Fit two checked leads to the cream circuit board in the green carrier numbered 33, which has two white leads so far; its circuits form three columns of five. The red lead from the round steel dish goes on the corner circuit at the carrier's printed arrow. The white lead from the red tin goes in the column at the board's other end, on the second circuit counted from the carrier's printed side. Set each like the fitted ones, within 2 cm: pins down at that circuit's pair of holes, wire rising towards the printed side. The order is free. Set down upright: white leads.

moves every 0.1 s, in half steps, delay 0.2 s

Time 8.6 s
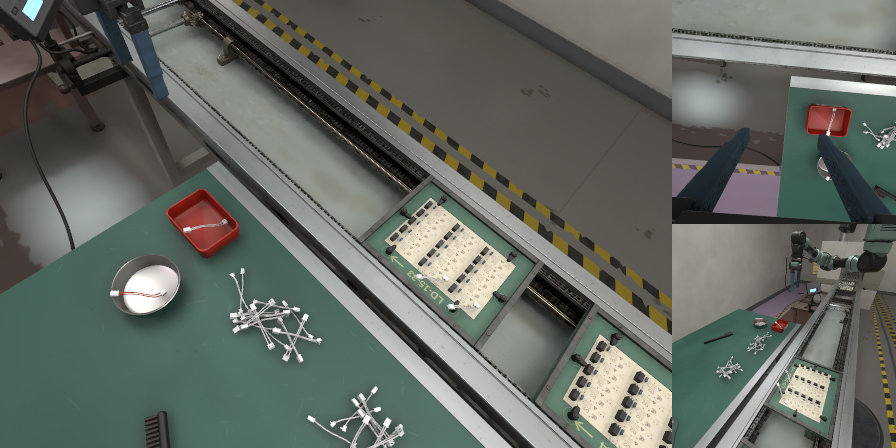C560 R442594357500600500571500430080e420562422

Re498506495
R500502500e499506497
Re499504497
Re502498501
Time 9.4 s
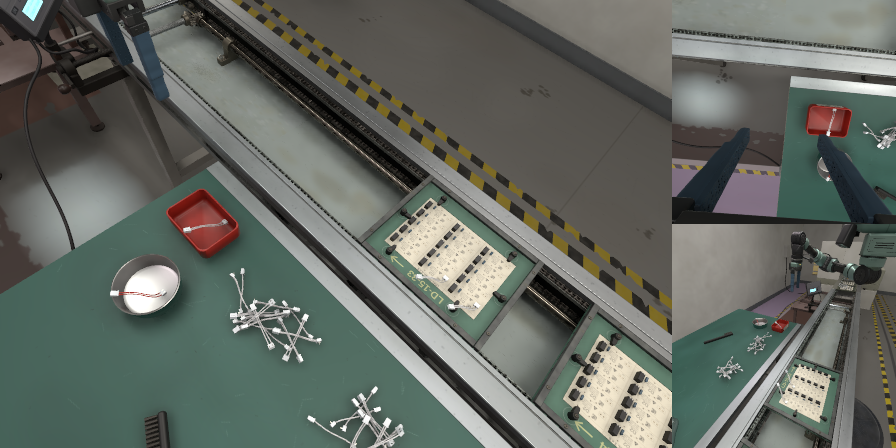C560 R442594357500600500571500430080e420564421

hold
hold
Re501502498
hold
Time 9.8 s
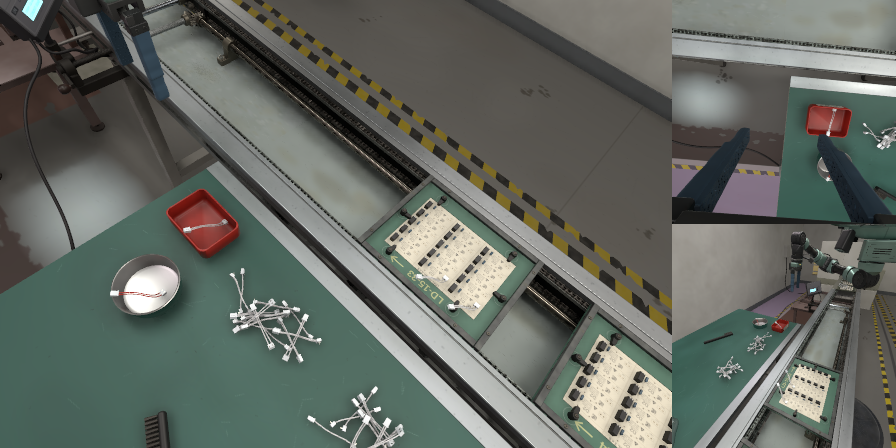C560 R442594357500600500571500430080e420564421

hold
hold
hold
R500518478498504504460e503484499
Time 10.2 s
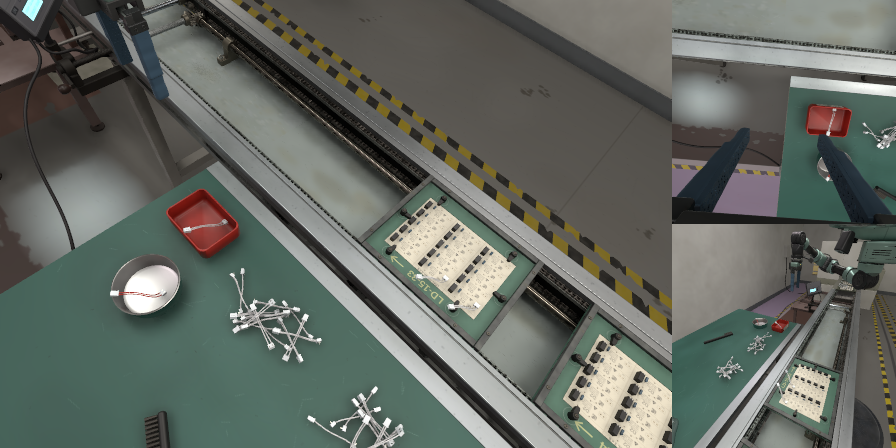C560 R442594357500600500571500430080e420564421

R498534452495508506500e507466490
R497544433493514510500e511456483
R495550423488520514500e514460473
R493552422484524517500e513484462
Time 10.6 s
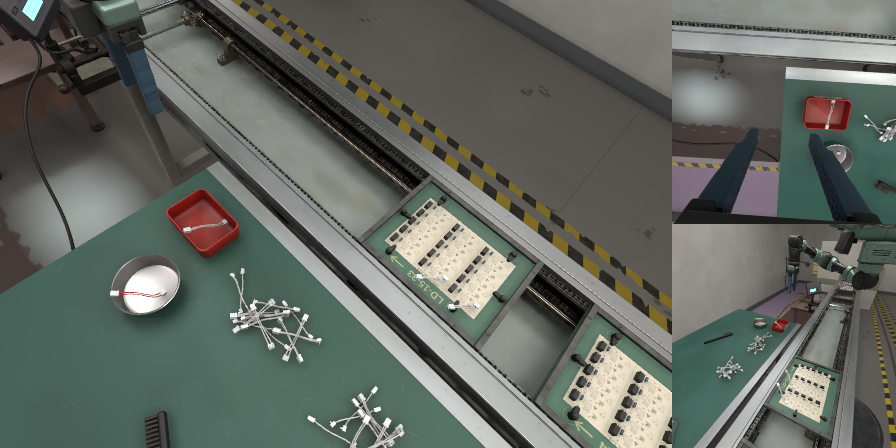C560 R442599350497600498568501427052e421560420

R493550422484524517500
R492548424484524517500
R494548425484524518500
R494546425484524518500
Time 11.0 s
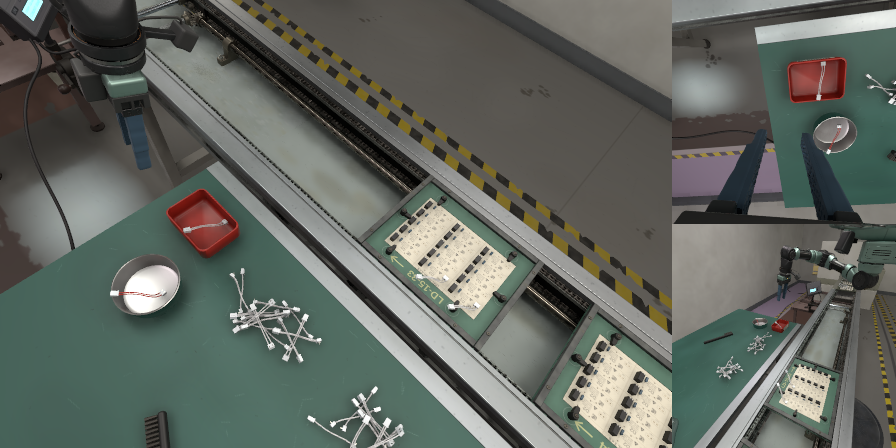C560 R441610333483598490554501416040e424556411

R494548425484526518500
R493552422486524518500
R494552420487522516500
R495552423488518514500
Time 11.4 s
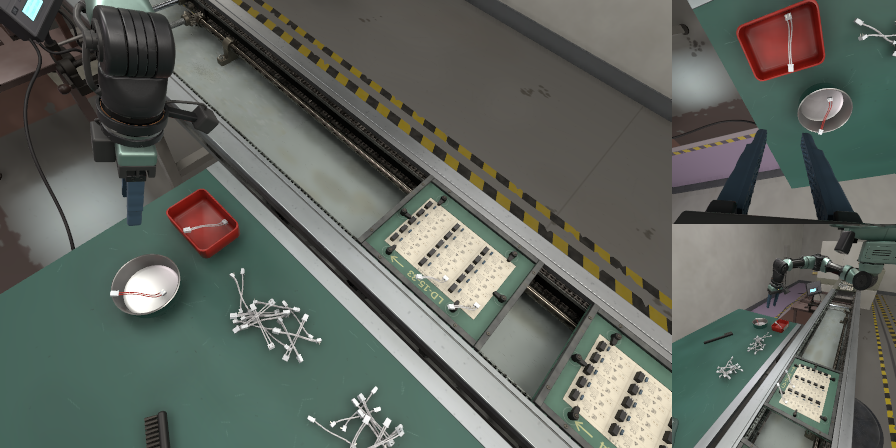C560 R439621317468593484537497407040e429560398

R498550427490512511500
R499544441495506506500
R499532459
R500518478
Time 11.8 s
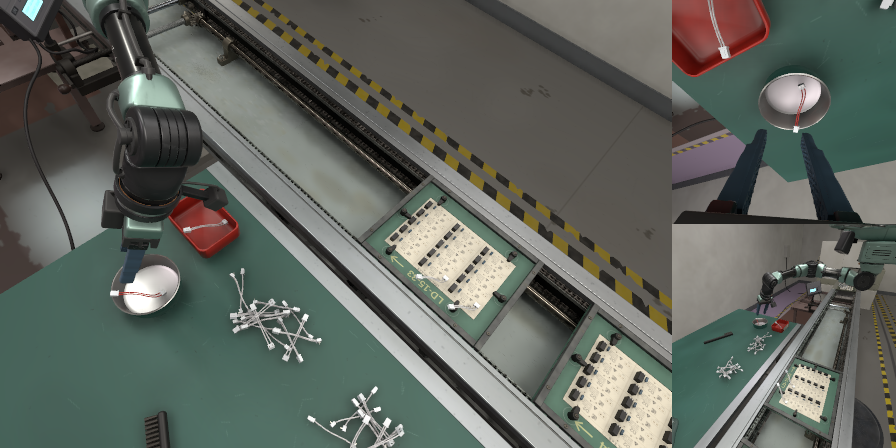C560 R438632300458589483527494404040e438567383

R502506492498500499500
hold
R500500500
R500504500500500500497
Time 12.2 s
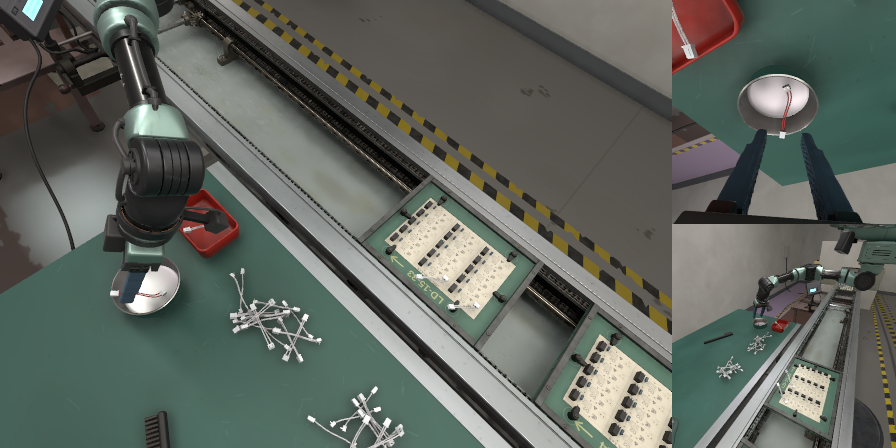C560 R438635296457589482526493404040e442571379

R503520499500502500500
R505536498500504500500
R505540498500504500497
R504534497
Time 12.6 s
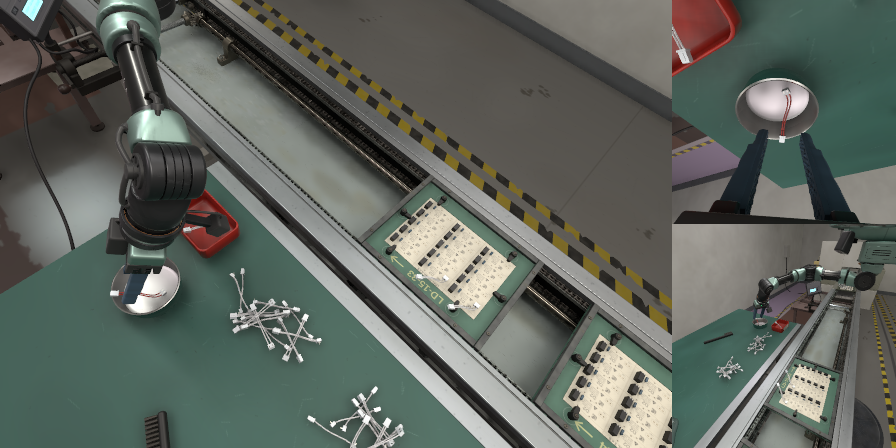C560 R438638296457589482525493403037e443572379

R501526498500500500497
R501516498
R500510500500500500497
R500508500
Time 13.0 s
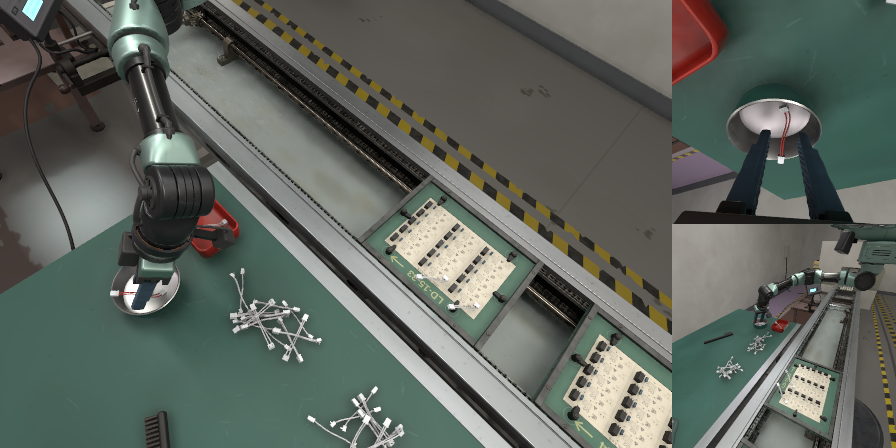C560 R439645296457589483524493403031e444576377

R500504500500500500497
hold
R500500500500500500497
hold
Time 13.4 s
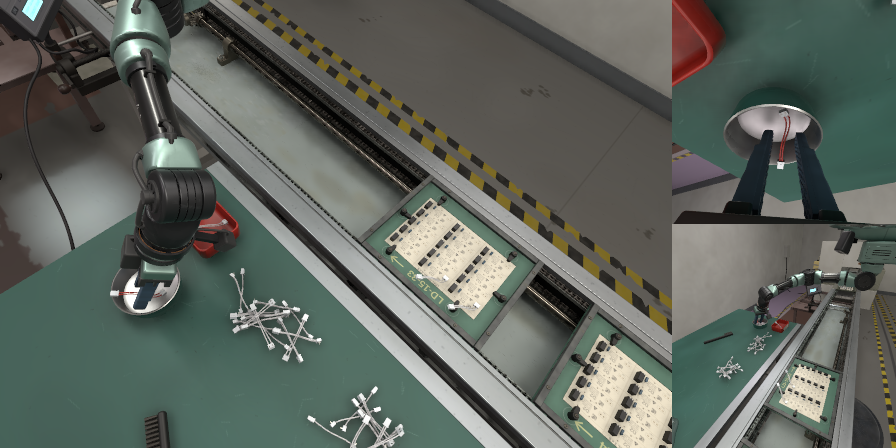C560 R439646296457589483524493403025e444577377

R500500500500500500497
hold
R500500500500500500497
hold
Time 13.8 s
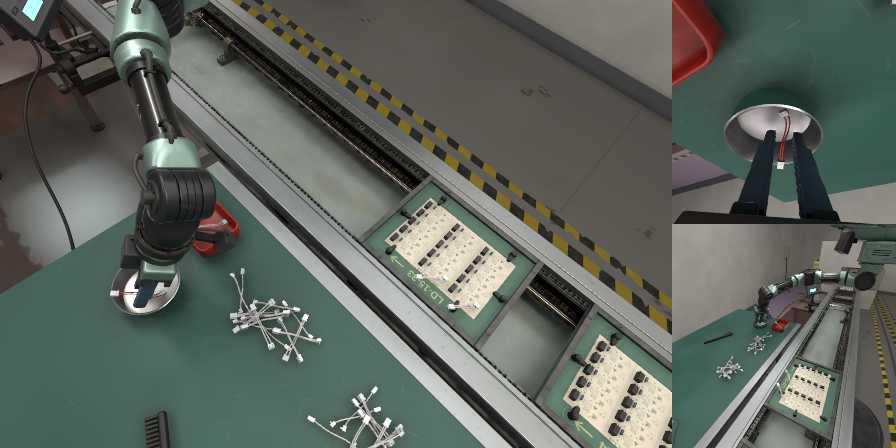C560 R439646296457589483524493403019e444577377

R500500500500500500497
hold
R500500500500500500497
hold
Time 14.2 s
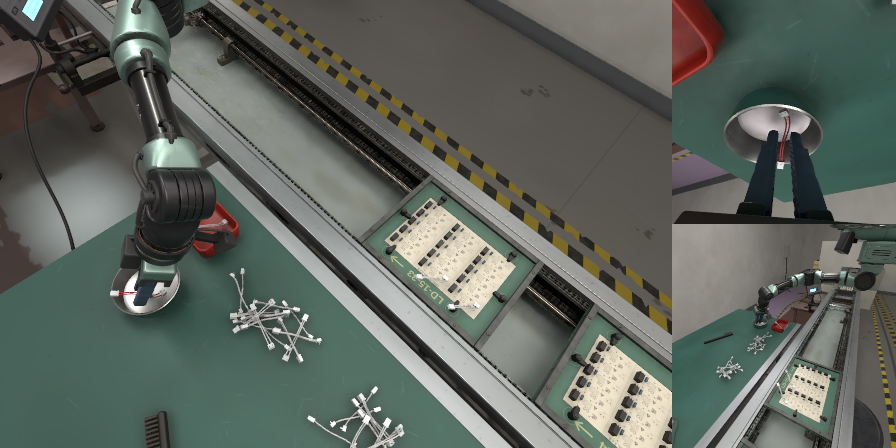C560 R439646296457589483524493403013e444577377

R500500500500500500497
hold
R500500500500500500497
hold
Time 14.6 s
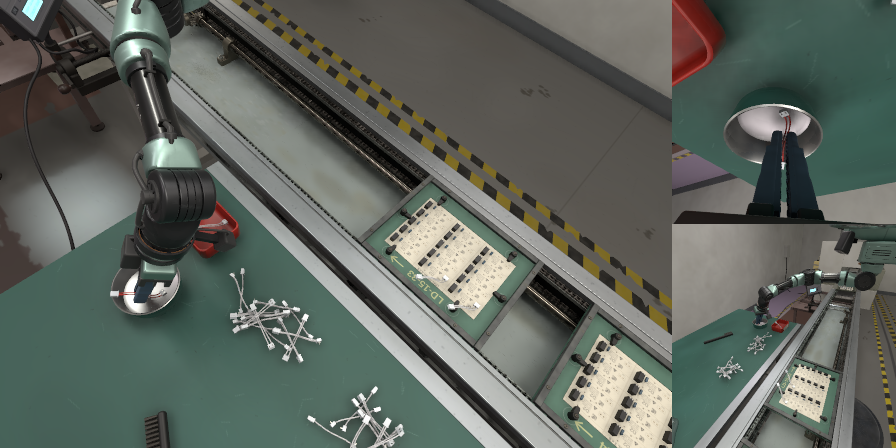C560 R439646296457589483524493403004e444577377

R500498500
R500492500500500500507
R500482500e498482499
R500466500
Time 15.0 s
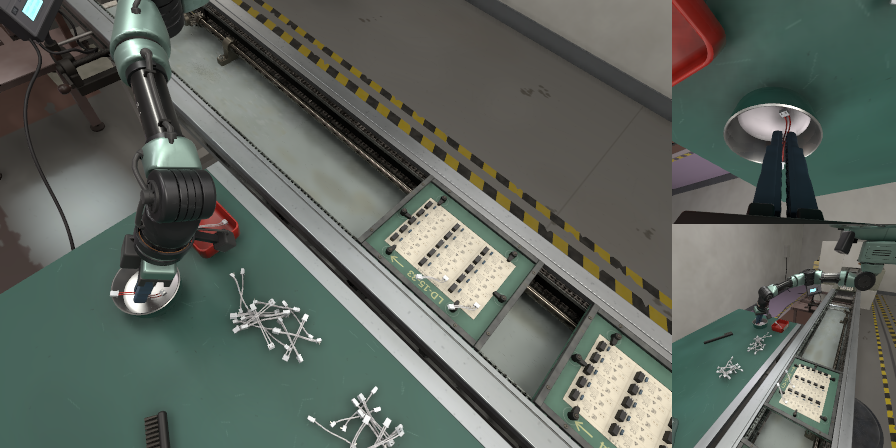C560 R439646296457589483524493403004e444577377

R500452500
R500448500
R500452500
R500470500
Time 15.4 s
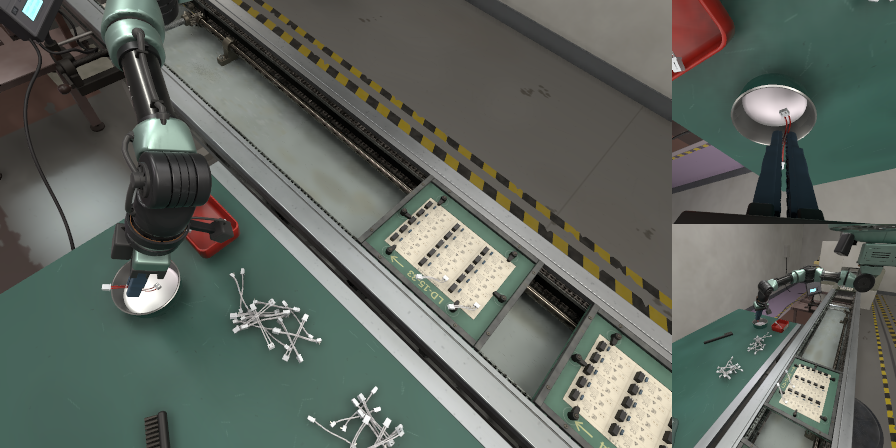C560 R439636296457589483524493403004e444571378

hold
hold
hold
R530500507500500500490e505488494
R562500515e510488489
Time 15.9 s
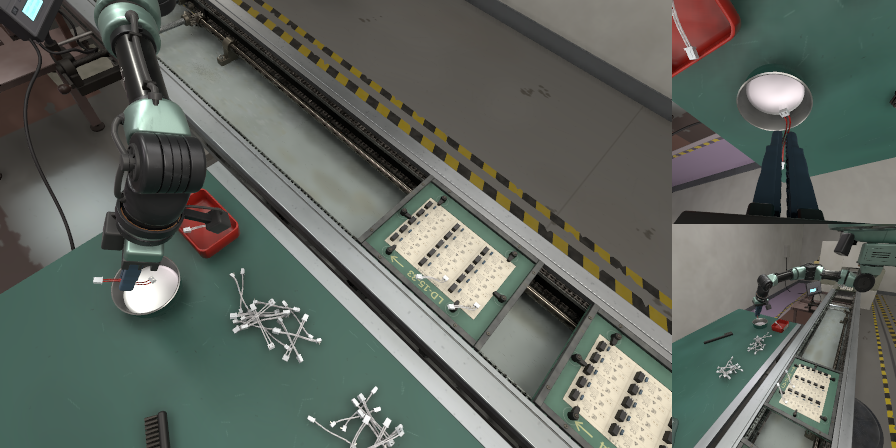C560 R439632296457589483524493403004e444570378

R587500519501500503500
R601502523
R605500523504502502500
R605500523e540500471
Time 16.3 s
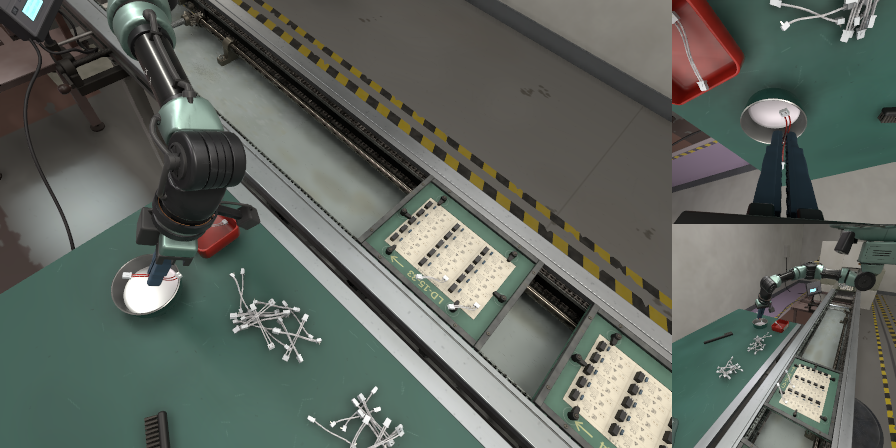C560 R451632298456588483524493403004e446568376

R607500524504500502500e544496471
R606500526e550498470
R604500525504502502500e557504469
R605500523504502502500e563504470
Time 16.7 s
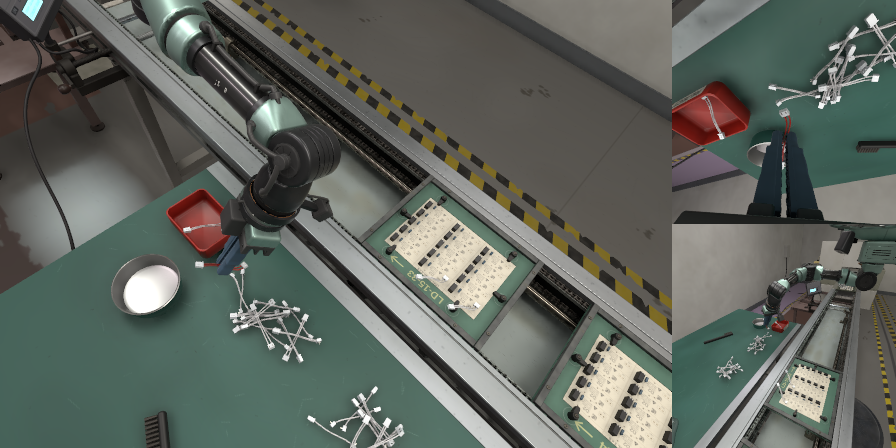C560 R475632304455588485523495403004e454568370

R605500523e572490470
R604500525503500504500e579484474
R605500523e584482478
R605500523502500501500e588482483
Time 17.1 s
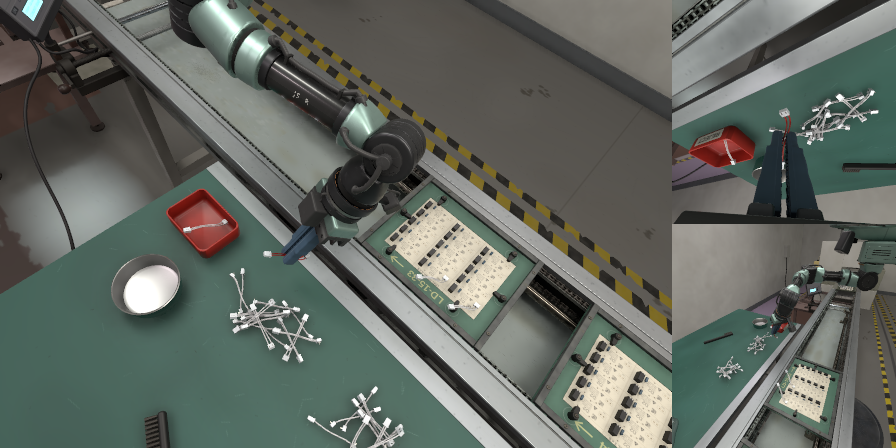C560 R498632309453587487523497403004e469568363

R605500523e591494486
R605500523502502501500e591504494
R607500524e597498501
R602504524e593496508
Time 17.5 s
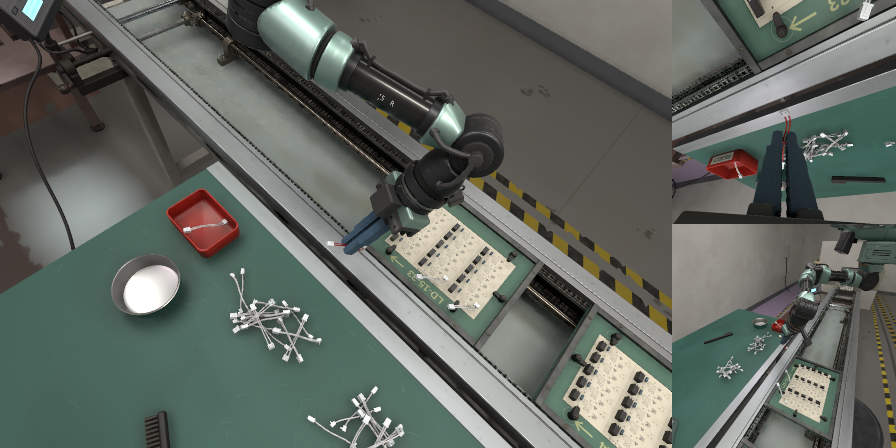C560 R522632315451587488523499403004e488565359

R587524519
R563544513
R535552507
R511546501
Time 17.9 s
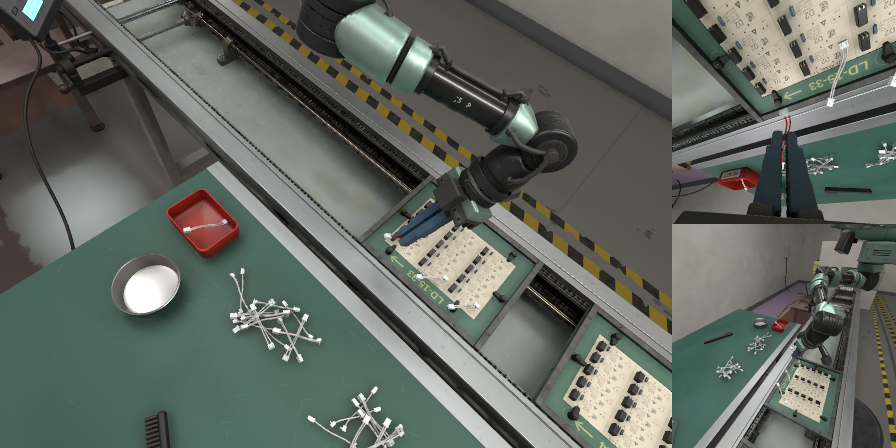C560 R544634320451586489521500402004e509566360

R500528500
R500512500
R500504500
hold
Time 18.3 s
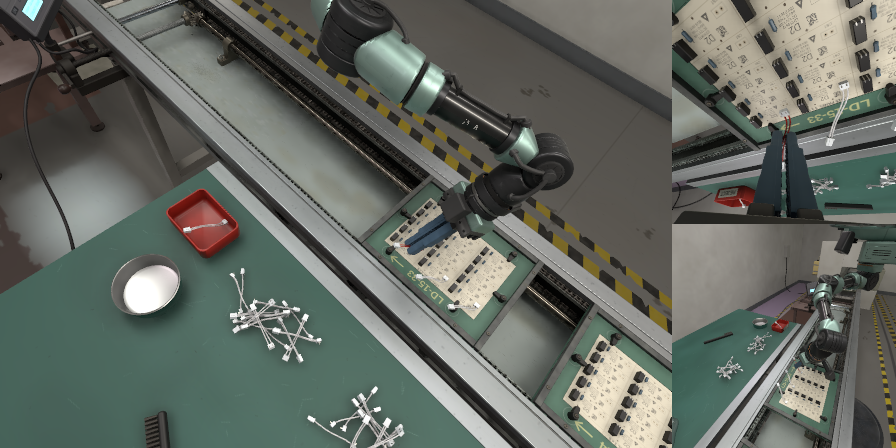C560 R548644321451586489522500402004e514573361

hold
R494502499
R488504498
R490506497500502500500
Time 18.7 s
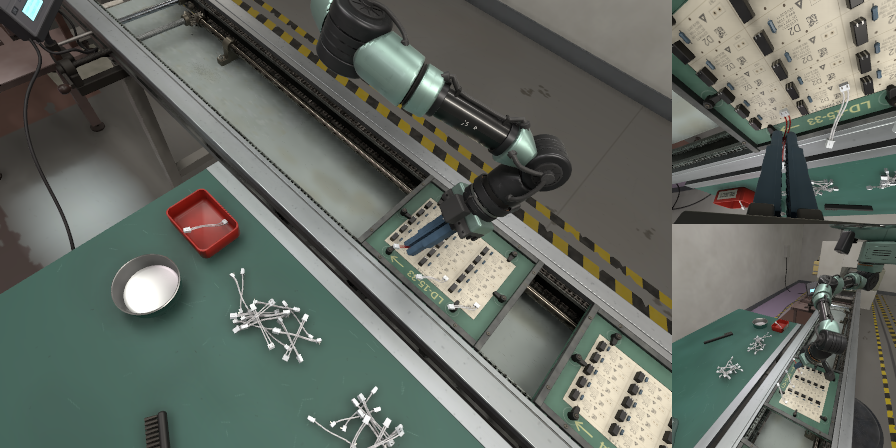C560 R548644321451587489522500402004e514573361

R498508499
R502506501
R500502500
hold
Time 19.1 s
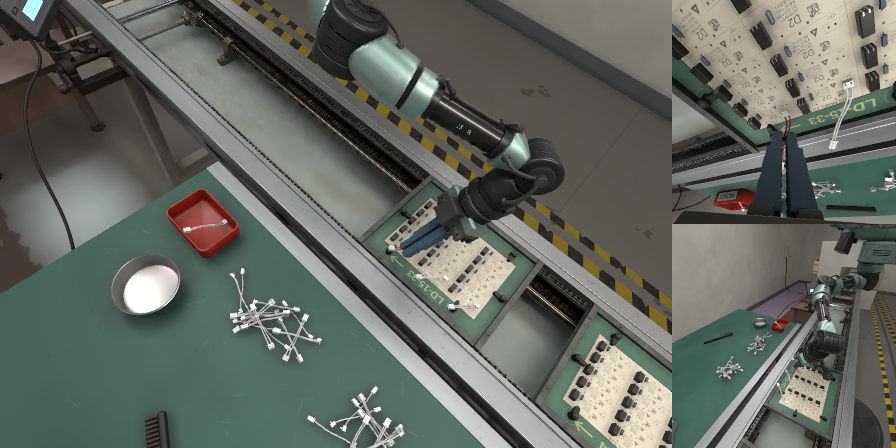C560 R546646320451587489521500402004e513574361

hold
R500502500
R501504498
R501504498
hold
R500504500
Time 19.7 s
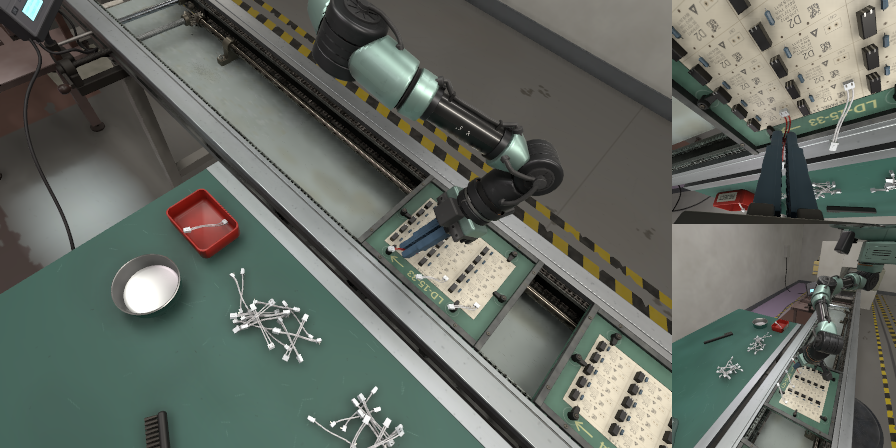C560 R546646320451587489521500402004e513574361

R500506500
hold
R498500499
hold
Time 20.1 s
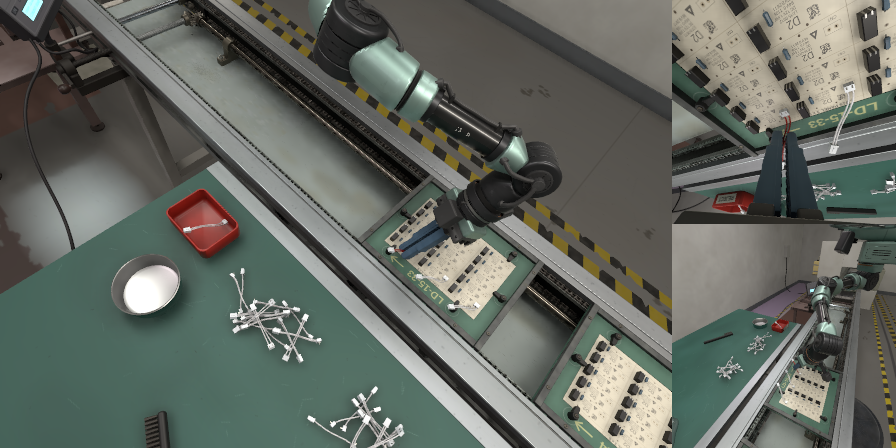C560 R546647320451587489521500402004e513575361

hold
R498500499
hold
hold
hold
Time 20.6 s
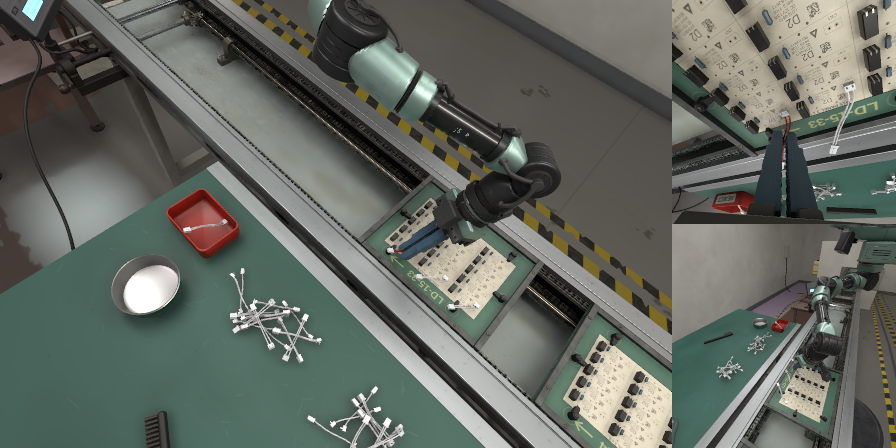C560 R546647320451587489521500402004e513575361

R501498503
R501496503
R502498501
R503500499
R502502501
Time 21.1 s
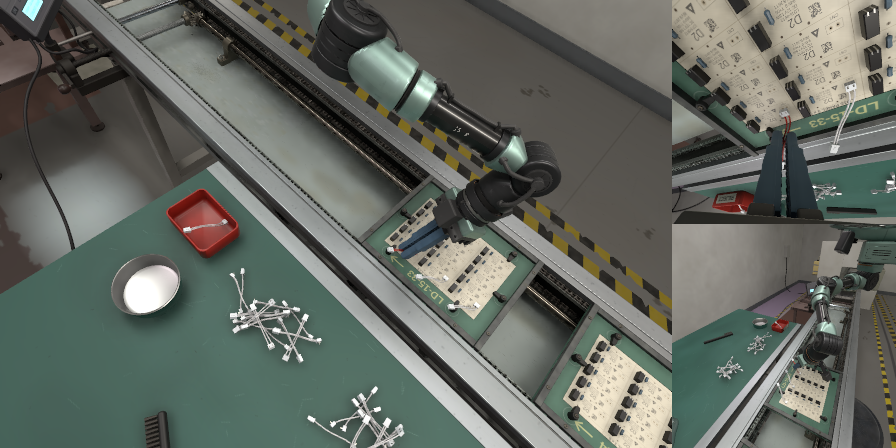C560 R546647320451587489521500402004e512574361

R500504500
hold
R498502499
hold
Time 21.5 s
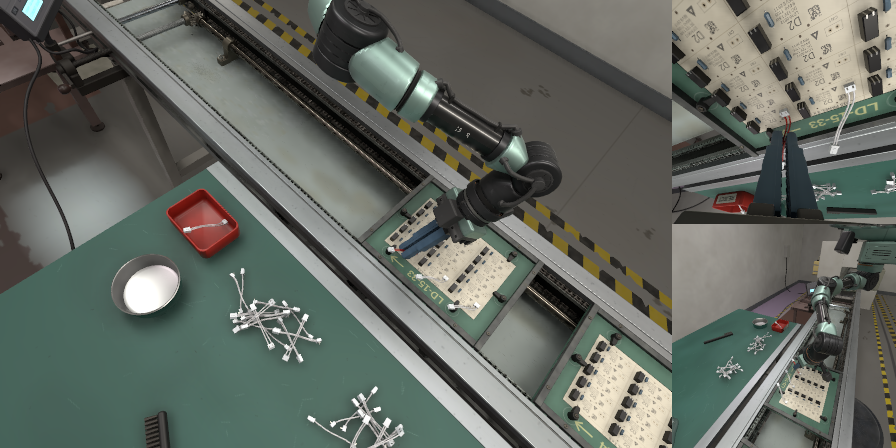C560 R546647320451587489521500402004e513575361

hold
R498502499
R496502500
hold
hold
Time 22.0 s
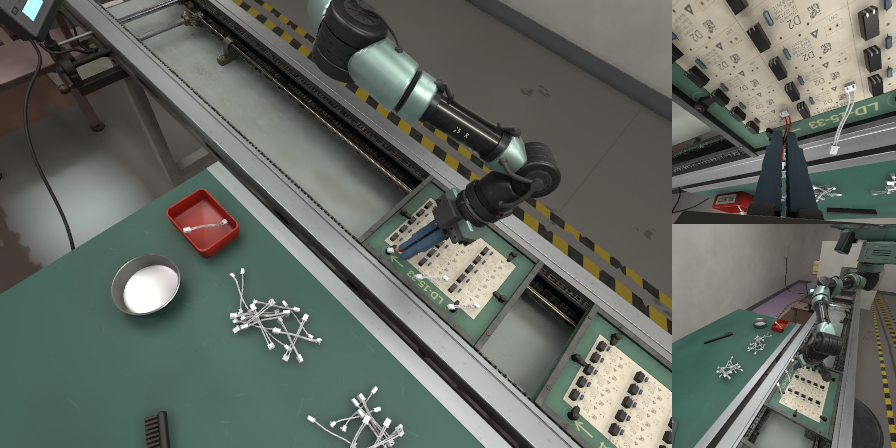C560 R546647320451587489521500402004e512575361

R500500500
R500502500
R500504500
R500506500
hold
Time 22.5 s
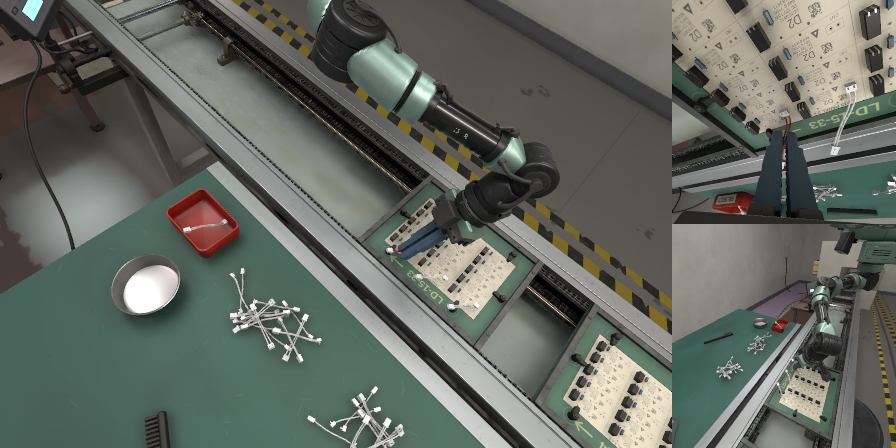C560 R546648320451587489521500402004e512575361

hold
R502504501
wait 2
R502504501500500500510
hold
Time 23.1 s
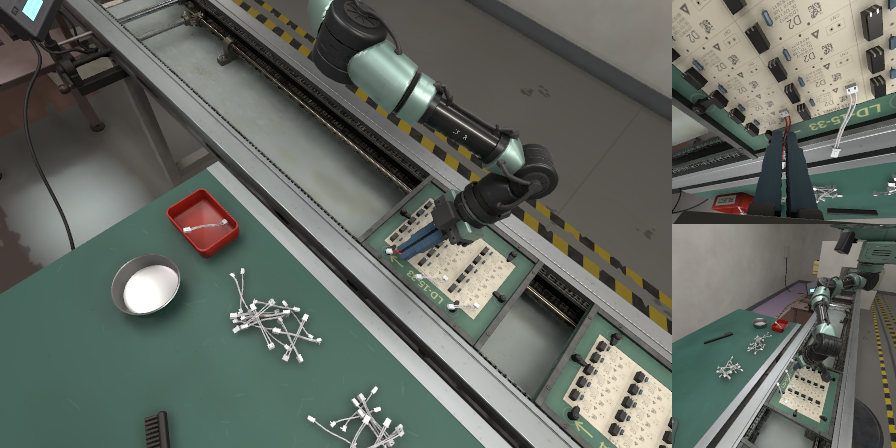C560 R546648320451586489521500402004e513575361

hold
hold
R500500500
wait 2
R506486501e504486502
R511470501e508478502
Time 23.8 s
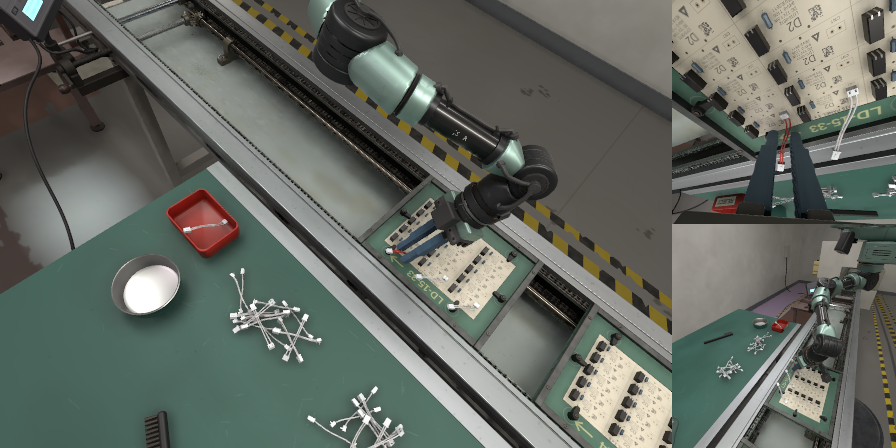C560 R546649320451586489521500402014e513576361

R508452502e502472501
R502438501500500500526
R488430501
R476434503500498500500e466458496
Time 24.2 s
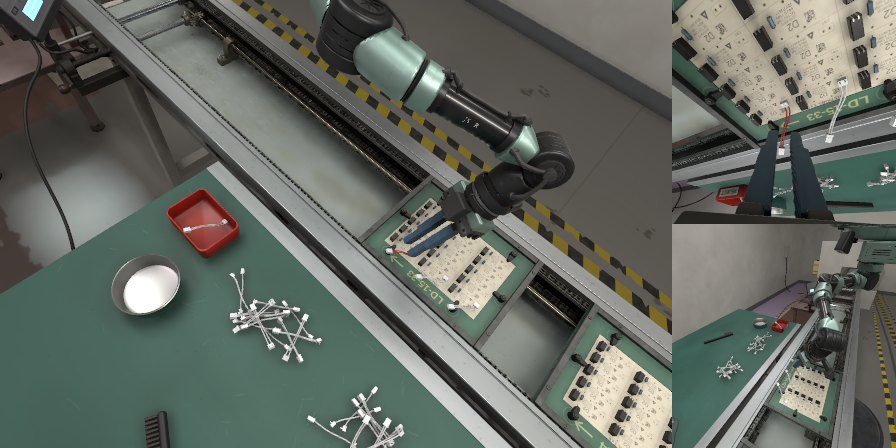C560 R548641320451586489521499402014e514571361

R445456505499496497500e435442495
R417482508497492496500e403448496
R404496511496488495500e386464501
R404500511495486493500e383470511
